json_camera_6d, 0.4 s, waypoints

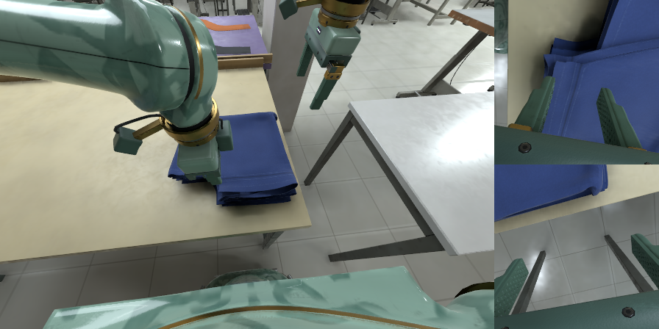R 142 -181 380, -6 50 86, -9 -87 49, 110. L -63 5 329, 4 46 89, -11 -88 46, 46. Base. Head -6 57. Camera 419, 0 -54 -84
{"right": {"position": [0.142, -0.181, 0.380], "rotation": [-0.994, 0.051, -0.100, -0.094, -0.866, 0.492], "gripper": 0.110}, "left": {"position": [-0.063, 0.005, 0.329], "rotation": [-0.993, 0.117, -0.012, -0.110, -0.882, 0.458], "gripper": 0.046}, "base": [0.000, 0.000, 0.000], "head": [-0.101, 0.999]}

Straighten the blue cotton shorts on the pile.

{"right": {"position": [0.142, -0.181, 0.380], "rotation": [-0.994, 0.052, -0.100, -0.094, -0.866, 0.492], "gripper": 0.110}, "left": {"position": [-0.116, -0.025, 0.301], "rotation": [-0.993, 0.118, -0.012, -0.110, -0.876, 0.469], "gripper": 0.063}, "base": [0.000, 0.000, 0.000], "head": [-0.102, 0.999]}
